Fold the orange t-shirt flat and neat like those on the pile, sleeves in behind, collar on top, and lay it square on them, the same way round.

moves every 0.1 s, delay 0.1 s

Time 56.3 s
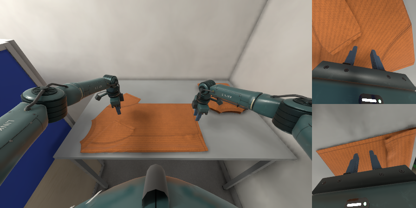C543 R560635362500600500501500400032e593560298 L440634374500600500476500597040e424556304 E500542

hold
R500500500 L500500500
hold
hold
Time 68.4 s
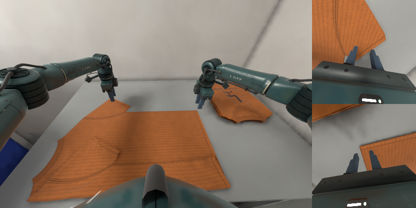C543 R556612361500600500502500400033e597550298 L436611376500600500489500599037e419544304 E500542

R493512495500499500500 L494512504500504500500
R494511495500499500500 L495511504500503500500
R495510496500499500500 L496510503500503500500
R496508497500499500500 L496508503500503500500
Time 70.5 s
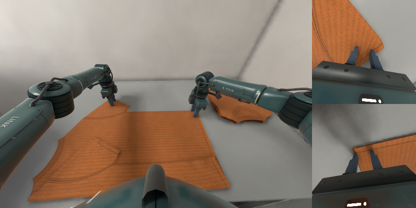C543 R553624358500600500504500400035e595555298 L432623380500600500495500600034e429554306 E500542

hold
hold
R500503499500500500496 L500503499499500500495
R500503498500500500490 L500503499499500500490
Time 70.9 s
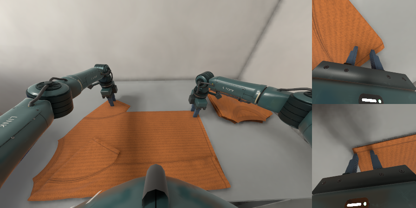C543 R553624358500600500504500400035e595555298 L432623380500600501495499600037e429554306 E500542

R500503498 L500503498
R501503498500500500497 L500503498500500500497
R501503498 L500503498
R500504498500500500497 L500503498500500500495
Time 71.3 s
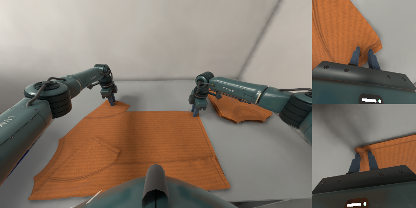C543 R553623358500600500505500400022e596555298 L432623379501600500495500600024e427553306 E500542

R500504497 L500503497
R500503497500500499495 L499503497500500501496
R501503497 L500503497
R501504498500500500497 L500503498499500500496
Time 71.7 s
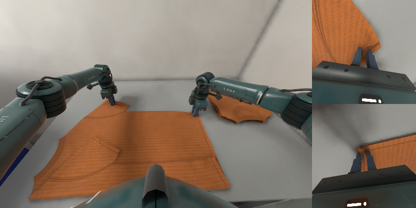C543 R553623357500600500505500400015e596555298 L432623378500600501495499600016e424552305 E500542

R501504497 L499503497
R501503497500500500497 L500503497500500500497
R501503497
R501504498499500500497 L500503498499500500497
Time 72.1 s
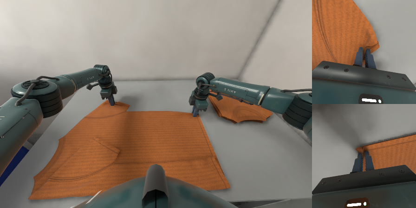C543 R553623356500600501505501400008e597555297 L432623377500600501495499600009e422552304 E500542

R501504498 L499503497499500500500
R500503497 L499503497
L500503497
R501504497 L500503497
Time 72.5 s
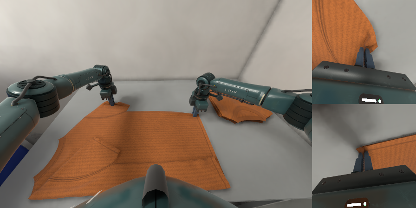C543 R553623355500600500505500400005e598555297 L432623376500600500495500600005e420551304 E500542

R501504498500500500490 L500503498500500500490
hold
L500503499499500500500
hold
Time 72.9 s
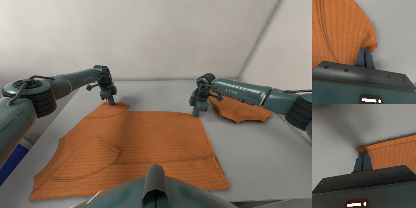C543 R553623355499600500505500400004e598555296 L432623376500600501495499600004e419551304 E500542

hold
hold
hold
R501501498501500499500 L500500498500500500500
R501498498502500500500 L500496497501500500500
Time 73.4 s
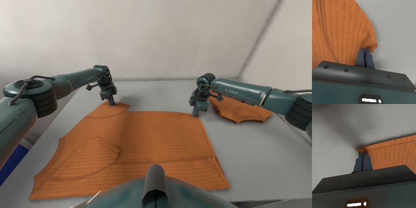C543 R553623354500600501505501400004e599555296 L432623376500600501496499600004e419551303 E500542

R500495498503500500500 L499491496
R500492498504500500500 L500487496502500500500
R500492498505500500500 L500486495502500500500
R501492498505500500500 L500486493502500500500
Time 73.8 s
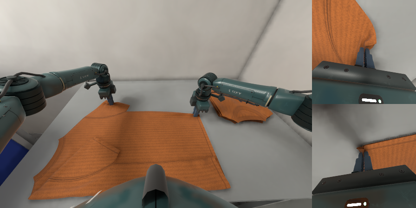C543 R553621353500600506505506400004e601554295 L432619374500600503496497600004e414548302 E500542

R500493497505500500500 L500485491502500500500
R500494496506500500500 L500484489503500500500
R501495495506500501500 L501484488503500500500
R501495495506500501500 L501485486502500500500
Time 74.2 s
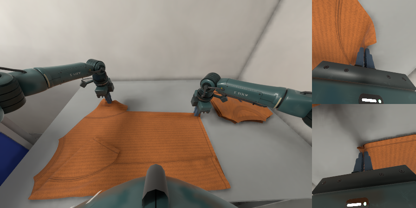C543 R553618352500599514505514401004e605553292 L432612370500600507496493600004e406543298 E500542

R500495495506500500500 L501487485502500500500
R500495495507500500500 L500488484503500500500
R500496495507500500500 L500490483503500500500
R501497494506501500500 L501491483503500500500e485489488
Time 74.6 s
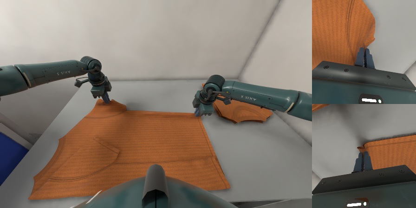C543 R553616349499597525505525403004e610552288 L433606362500599512496488599004e396537292 E500542

R500497494506500500500 L501492483503500500500
R500497494506500500500 L500493483503500500500
R500498494506500501500 L500494483503500500500
R500498494505500501500 L501496484503500500500
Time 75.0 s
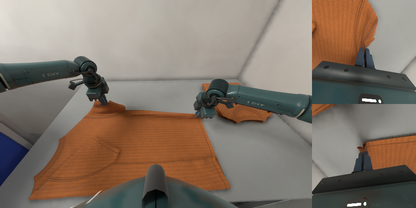C543 R553614347498594534504534406004e614552284 L433603354499599516496484599004e390534286 E500542

R500498495504500500500 L501497485503500500500
R501498496504500500500 L500498486502500500500
R501499496504500500500 L500498488502500500500
R500500497503500500500 L501499491
